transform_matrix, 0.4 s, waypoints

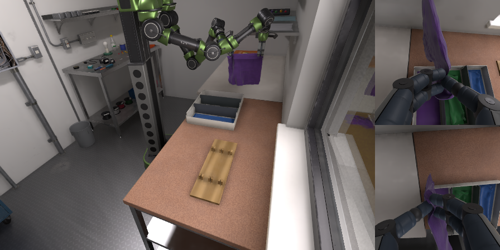R 746 -79 387, 0 0 -100, -23 -97 0, 0, tips 0 -16 143, 12 -3 143, -12 0 145. L 557 -31 382, 53 -28 -80, -36 -93 9, 0, tips 0 14 142, 12 3 144, -12 3 143. Base. Camera 465 -1457 768, -14 81 -57, 99 13 -6
right matrix: 0.973 -0.231 -0.004 0.746 -0.231 -0.973 0.000 -0.079 -0.004 0.001 -1.000 0.387; gripper: 0.000; thumb: 0.000 -0.016 0.143; index: 0.012 -0.003 0.143; middle: -0.012 0.000 0.145
left matrix: 0.767 -0.360 0.531 0.557 -0.241 -0.929 -0.282 -0.031 0.595 0.089 -0.799 0.382; gripper: 0.000; thumb: 0.000 0.014 0.142; index: 0.012 0.003 0.144; middle: -0.012 0.003 0.143
base: 0.000 0.000 0.000

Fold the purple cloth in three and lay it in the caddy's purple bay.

right matrix: 0.973 -0.232 -0.003 0.745 -0.232 -0.973 0.000 -0.079 -0.003 0.001 -1.000 0.388; thumb: 0.000 0.010 0.129; index: 0.012 -0.021 0.132; middle: -0.012 -0.021 0.132
left matrix: 0.766 -0.362 0.532 0.556 -0.241 -0.928 -0.283 -0.031 0.596 0.089 -0.798 0.383; thumb: 0.000 -0.011 0.128; index: 0.012 0.023 0.132; middle: -0.012 0.021 0.132
